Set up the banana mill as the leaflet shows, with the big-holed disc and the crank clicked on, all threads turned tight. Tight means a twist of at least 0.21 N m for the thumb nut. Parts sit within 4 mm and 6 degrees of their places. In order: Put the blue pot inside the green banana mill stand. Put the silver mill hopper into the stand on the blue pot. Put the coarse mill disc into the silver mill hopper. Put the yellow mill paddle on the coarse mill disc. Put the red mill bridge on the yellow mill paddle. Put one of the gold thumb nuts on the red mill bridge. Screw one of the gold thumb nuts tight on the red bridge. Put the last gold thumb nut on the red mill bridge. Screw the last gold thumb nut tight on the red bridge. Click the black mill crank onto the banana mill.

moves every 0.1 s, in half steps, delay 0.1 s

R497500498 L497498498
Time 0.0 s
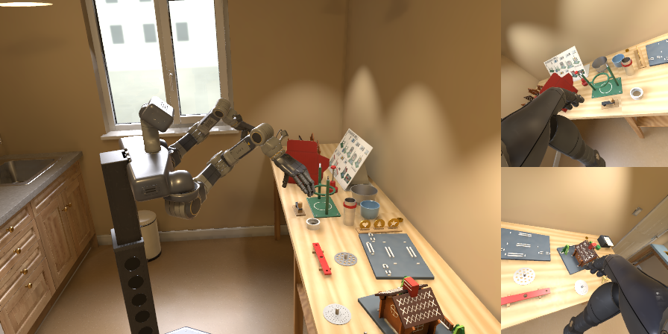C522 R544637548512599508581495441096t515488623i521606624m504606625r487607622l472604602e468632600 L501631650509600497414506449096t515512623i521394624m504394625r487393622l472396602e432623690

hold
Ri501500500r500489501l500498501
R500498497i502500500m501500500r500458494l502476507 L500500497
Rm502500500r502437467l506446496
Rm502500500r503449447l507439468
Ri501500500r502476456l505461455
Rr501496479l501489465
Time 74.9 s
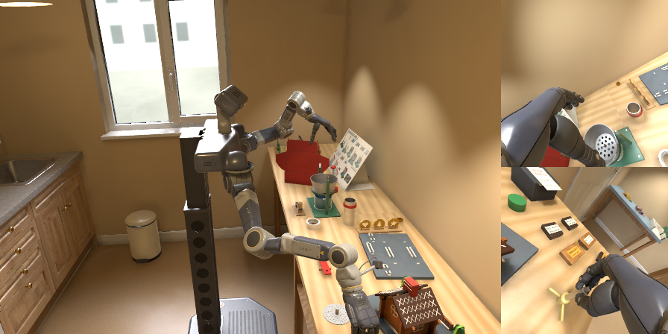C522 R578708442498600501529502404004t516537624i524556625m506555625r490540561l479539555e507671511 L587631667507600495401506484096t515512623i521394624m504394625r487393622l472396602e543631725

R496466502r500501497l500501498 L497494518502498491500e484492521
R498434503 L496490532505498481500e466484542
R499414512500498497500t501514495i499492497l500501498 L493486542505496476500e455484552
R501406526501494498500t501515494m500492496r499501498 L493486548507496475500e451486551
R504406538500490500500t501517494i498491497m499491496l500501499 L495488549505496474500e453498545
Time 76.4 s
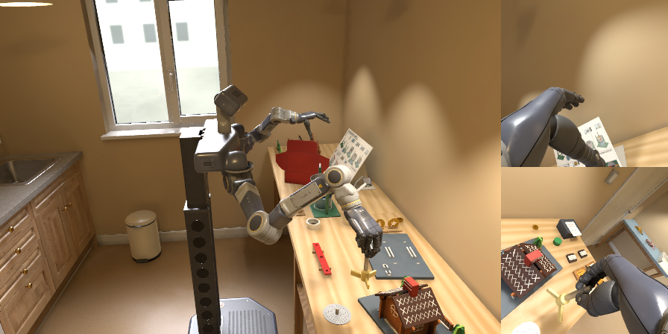C522 R587656478499600501559501419003t515537624i524555625m506555625r490543556l478542551e512654508 L588625701566574513429567481096t515512623i521394624m504394625r487393622l472396602e508649752

R520500601500474500500 L499502580504494488500
R520500601500474500500 L499506583503492492500
R520500601502474501500 L501510581504492495500
R522500600503474500500e529506515 L500516578504494495500e446542499
R523500598501474498500e529504515 L501520574502494497500e450538497
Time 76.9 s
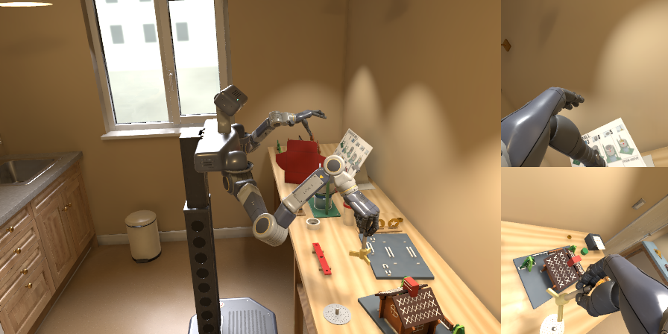C522 R593657506498600500577501436003t515537624i524555625m506555625r490543556l478542551e518658511 L589627723571567521436574480096t515512623i521394624m504394625r487393622l472396602e492663753

R519500593500476500500e531504516 L500522566502494497500e460534492
R515500582500480500500e532500517 L499522557502494497500
R511500561502484501500e525502514 L499518544
R508500542502488501500e517500511 L498512529501498498500
R504500521 L497504513501498498500
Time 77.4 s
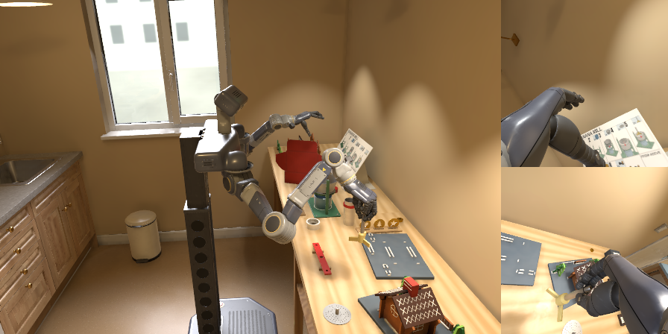C522 R598657526498600500587501451003t515537624i524555625m506555625r490543556l478542551e524658515 L589632738572565525439576479096t515512623i521394624m504394625r487393622l472396602e485669752

R499498504501498498500 L496500505
hold
hold
R497498500
hold
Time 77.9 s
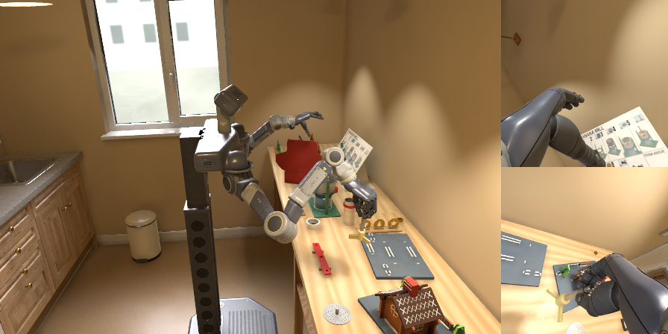C522 R599657529499600501589501454003t515537624i524555625m506555625r490543556l478542551e525658515 L589633740572564526439576478096t515512623i521394624m504394625r487393622l472396602e483671751

hold
L496498499
hold
hold
L497498500
hold
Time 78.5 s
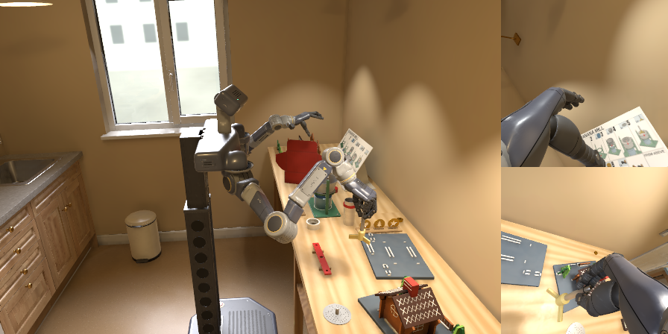C522 R599658529499600501589501454003t515537624i524555625m506555625r490543556l478542551e525658515 L589633740572564526439576478096t515512623i521394624m504394625r487393622l472396602e483671751

B498502500
B492509500
B484519500
B477529500
B470538501
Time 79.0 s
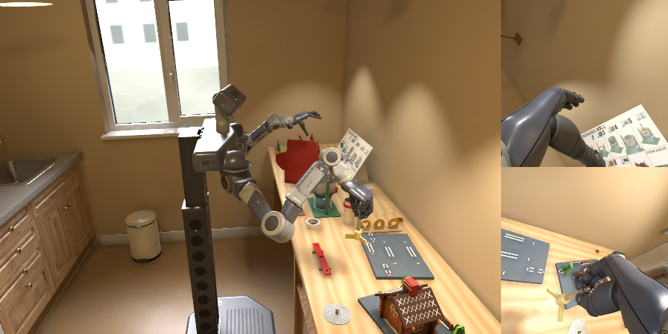C522 R593658535498600501588502453003t515537624i524555625m506555625r490543556l478542551e519658522 L583633745572565526439576479096t515512623i521394624m504394625r487393622l472396602e476671758

B465544501
B461547501
Rt500518494i498489496 B460548501
B461547501
B464544500
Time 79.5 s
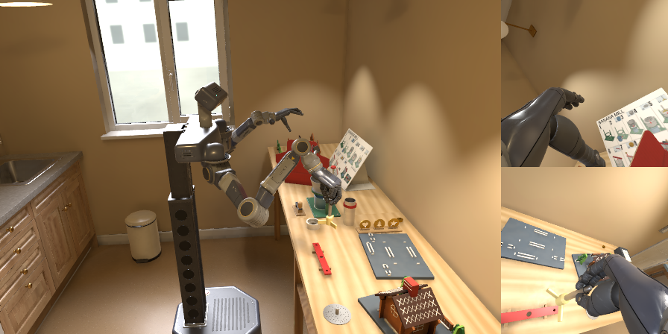C522 R570657561499600500589501454003t515537624i525554625m506555625r490543556l478542551e497658547 L560633772572564526439577478096t515512623i521394624m504394625r487393622l472396602e454671783

B468539500
B474532501
B481524501
B489515500
hold
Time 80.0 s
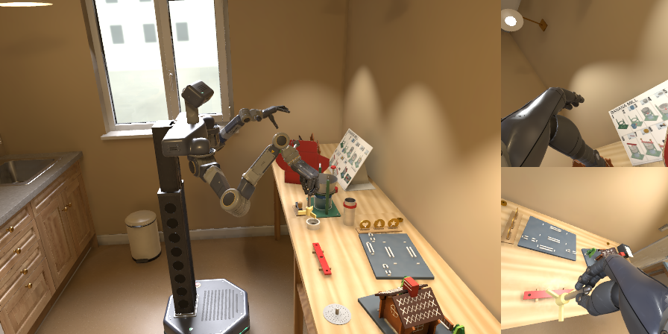C522 R557657578499600500589501454002t514537624i525554625m506555625r490543556l478542551e484658562 L546633788572564526440576478096t515512623i521394624m504394625r487393622l472396602e441670798

hold
Rt502518493
hold
hold
hold
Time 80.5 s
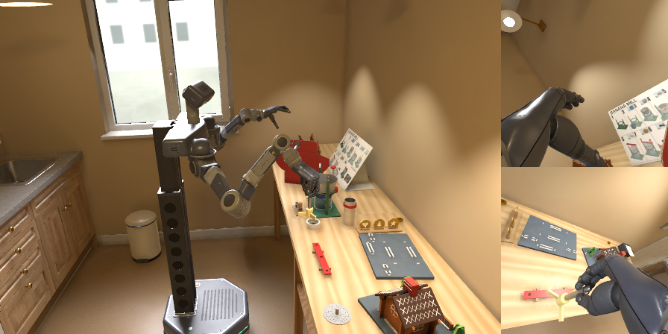C522 R558658576499600501589502454002t515537624i525554625m506555625r490543556l478542551e484658562 L547633787572564526439576478096t515512623i521394624m504394625r487393622l472396602e441671798

hold
hold
hold
hold
R503472520500494500500e506466495
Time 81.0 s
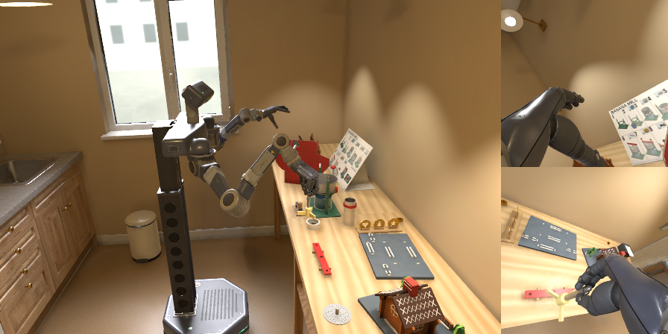C522 R557658577499600501589501454002t515537624i525554625m506555625r490543556l478542551e484658562 L547633787572564526439576478096t515512623i521394624m504394625r487393622l472396602e441671798

R510446543500488500500e513428493
R517438563500484500500e520420500
R522442577500480500500e527422511 Le501498498
R526456588500476500500e536442522 Le500500503
R528474592500474500500e546464535
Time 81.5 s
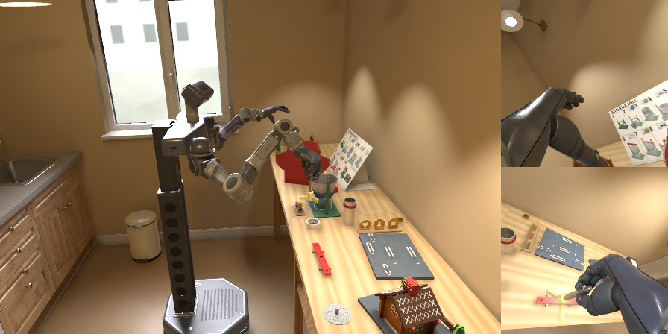C522 R563644594498600500595502469002t515537624i525554625m506555625r490543556l478542551e490640564 L546633787572564526439576478096t515512623i521394624m504394625r487393622l472396602e440670798

R530486596501474498500e546484538
R530494596501474498500e549488545
R528498595500474500500t503518492i496489495e546494545
R528498595500472500500e547492551
R529496598501472498500e544490554
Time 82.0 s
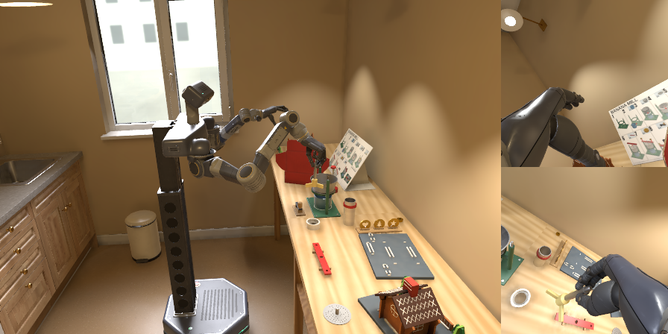C522 R572642620498600500600502494003t515537624i524554625m506555625r490543556l478542551e503636576 L547633787572564526439577478096t515512623i521394624m504394625r487393622l472396602e440670798

R528500595501474498500e540494553
R530496596500474500500
R530498596500474500500
R528500595501474498500
R528498595501474498500
